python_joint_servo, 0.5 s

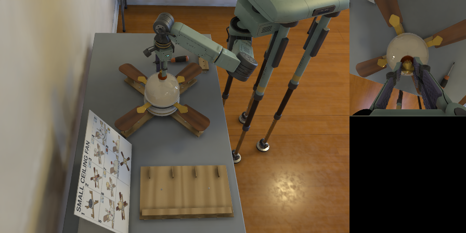R joints -64 110 67 96 66 109 -44, 678 88 1030, 0 0 -100, 6 -100 0, 26. Torso joints 588. Base. Camera 1063 1046 2042, -27 -55 -79, -92 38 5
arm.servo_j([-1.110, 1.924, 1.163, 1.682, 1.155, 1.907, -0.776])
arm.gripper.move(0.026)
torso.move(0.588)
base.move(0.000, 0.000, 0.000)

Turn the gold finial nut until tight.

arm.servo_j([-1.109, 1.916, 1.158, 1.687, 1.162, 1.915, 0.356])
arm.gripper.move(0.023)
